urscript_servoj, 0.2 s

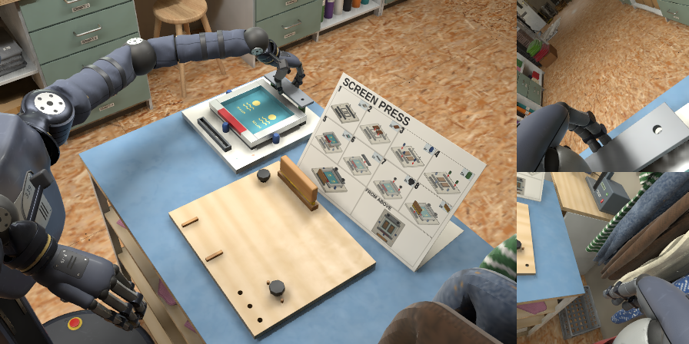R joints 121 59 -67 132 -80 105 -106, 362 -200 1199, 0 0 -100, 100 0 0, 96, tips 15 -12 123, 21 106 124, 4 106 125, -13 107 122, -28 104 102. L joints 64 74 -58 59 60 -58 32, 554 711 942, 2 3 -100, -72 -69 -3, 39, tips 15 -20 124, 23 -73 125, 6 -74 125, -10 -42 56, -22 -42 51. Torso joints 663. Base. Camera 659 -585 1933, -10 68 -72, 99 15 0
servoj([2.1125, 1.0242, -1.1765, 2.3045, -1.4032, 1.8328, -1.8497]) # right
rq_move(0) # right
set_thumb([0.015, -0.012, 0.123]) # right
set_index([0.021, 0.106, 0.124]) # right
set_middle([0.004, 0.106, 0.125]) # right
set_ring([-0.013, 0.107, 0.122]) # right
set_little([-0.028, 0.104, 0.102]) # right
servoj([1.1168, 1.2839, -1.0107, 1.0325, 1.0525, -1.0197, 0.5606]) # left
rq_move(152) # left
set_thumb([0.015, -0.020, 0.124]) # left
set_index([0.023, -0.073, 0.125]) # left
set_middle([0.006, -0.074, 0.125]) # left
set_ring([-0.010, -0.042, 0.056]) # left
set_little([-0.022, -0.042, 0.051]) # left
set_torso([0.663])
set_base([0.000, 0.000, 0.0000])

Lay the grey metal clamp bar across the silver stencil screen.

servoj([2.1126, 1.0258, -1.1758, 2.3051, -1.4028, 1.8328, -1.8505]) # right
servoj([1.1065, 1.2858, -1.0120, 1.0348, 1.0530, -1.0107, 0.5667]) # left
rq_move(191) # left
set_thumb([0.016, -0.037, 0.121]) # left
set_index([0.023, -0.065, 0.123]) # left
set_middle([0.006, -0.065, 0.123]) # left
set_little([-0.021, -0.041, 0.051]) # left
set_base([0.000, 0.000, 0.0003])
